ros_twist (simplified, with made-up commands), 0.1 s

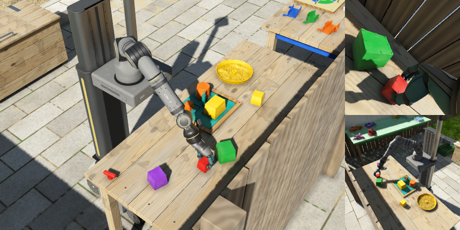R 601 -128 40, 0 0 -100, 100 -10 0, 37, tips 13 15 104, 18 64 105, 4 65 105. Base. Camera 1181 -1033 1335, -46 56 -69, 78 63 -2

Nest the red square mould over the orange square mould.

twist: {linear: {x: -0.170, y: 0.155, z: 0.040}, angular: {x: 0.00, y: 0.00, z: 0.60}}
gripper: {position: 0.022}
thumb: {thumb_x: 0.000, thumb_y: 0.000, thumb_z: 0.000}
index: {index_x: 0.000, index_y: 0.000, index_z: 0.000}
middle: {middle_x: 0.000, middle_y: 0.000, middle_z: 0.000}
cmd_vel: {linear: {x: 0.000, y: 0.000}, angular: {z: 0.00}}
